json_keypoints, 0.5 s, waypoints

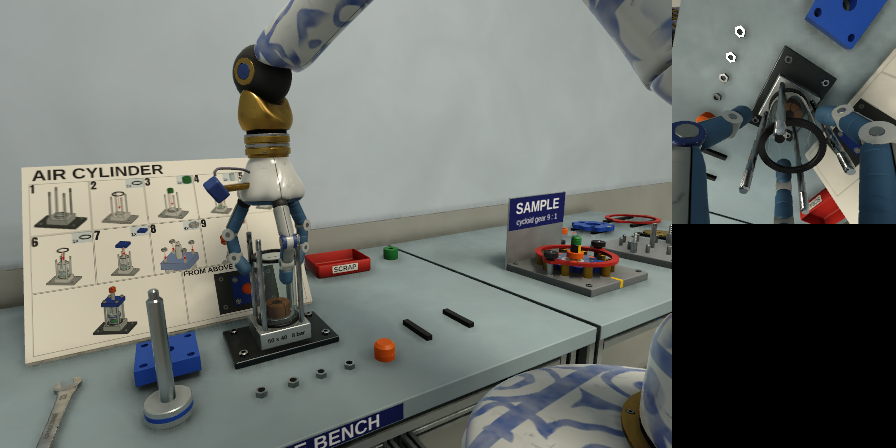R 509 154 970, 0 0 -100, 100 -9 0, 72, tips 0 -44 147, 38 22 147, -38 22 147. Base. Camera 25 334 1126, 85 -49 -20, -51 -86 -4
{"arm": {"points": [508.6, 153.8, 1089.8, 463.0, 158.1, 969.8, 554.3, 149.9, 969.8], "thumb": [0.0, -44.0, 147.2], "index": [38.0, 21.5, 147.0], "middle": [-38.1, 21.7, 146.9]}, "base": [0.0, 0.0, 0.000]}

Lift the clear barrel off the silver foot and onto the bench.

{"arm": {"points": [508.6, 153.9, 1089.9, 471.7, 157.4, 969.9, 545.6, 150.8, 969.9], "thumb": [0.0, -33.2, 147.0], "index": [30.8, 17.8, 147.0], "middle": [-32.1, 18.1, 146.9]}, "base": [-0.1, 0.0, 0.000]}
